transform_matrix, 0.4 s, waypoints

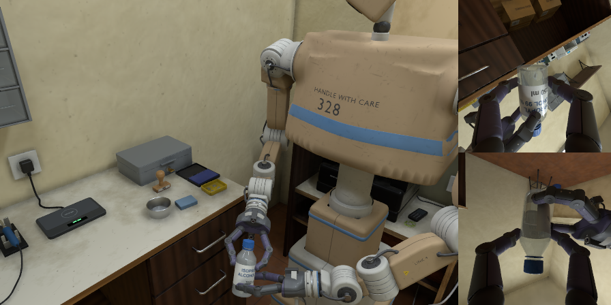R 399 -76 831, 82 48 -31, -53 85 -7, 43, tips 0 -29 145, 0 30 147. L 419 -62 788, 53 -83 -18, 80 41 45, 41, tips 0 27 145, 0 -31 146. Camera 864 320 1431, -64 -63 -44, -70 72 0
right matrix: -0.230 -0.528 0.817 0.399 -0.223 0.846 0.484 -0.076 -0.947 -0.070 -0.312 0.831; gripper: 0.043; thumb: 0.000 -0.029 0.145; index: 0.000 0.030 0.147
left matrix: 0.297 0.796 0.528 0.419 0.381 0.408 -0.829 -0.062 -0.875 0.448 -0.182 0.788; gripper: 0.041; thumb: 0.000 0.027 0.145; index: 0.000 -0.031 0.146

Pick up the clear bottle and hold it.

right matrix: -0.229 -0.525 0.820 0.400 -0.224 0.848 0.480 -0.077 -0.947 -0.073 -0.312 0.831; gripper: 0.066; thumb: 0.000 -0.042 0.146; index: 0.000 0.043 0.147
left matrix: 0.297 0.795 0.528 0.418 0.382 0.408 -0.829 -0.062 -0.875 0.448 -0.182 0.788; gripper: 0.027; thumb: 0.000 -0.012 0.124; index: 0.000 0.027 0.110
